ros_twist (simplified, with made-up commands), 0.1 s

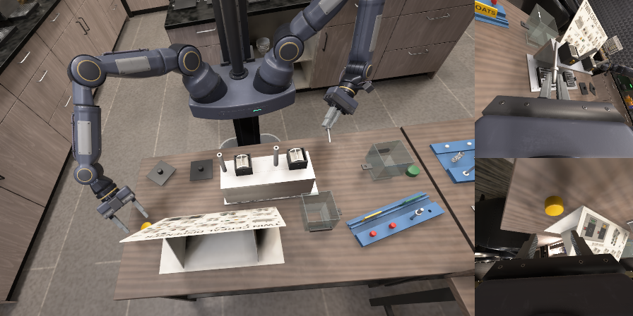R 605 -411 85, 55 45 -71, -64 77 0, 66. L 359 292 179, 69 -59 -41, -26 -74 62, 9. Base. Camera 896 22 832, -56 -7 -83, 6 99 -13

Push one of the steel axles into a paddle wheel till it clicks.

right_twist: {linear: {x: 0.000, y: 0.000, z: 0.000}, angular: {x: 0.00, y: 0.00, z: 0.00}}
right_gripper: {position: 0.066}
left_twist: {linear: {x: -0.051, y: -0.193, z: -0.021}, angular: {x: -1.36, y: 0.33, z: 0.17}}
left_gripper: {position: 0.000}
cmd_vel: {linear: {x: 0.000, y: 0.000}, angular: {z: 0.00}}
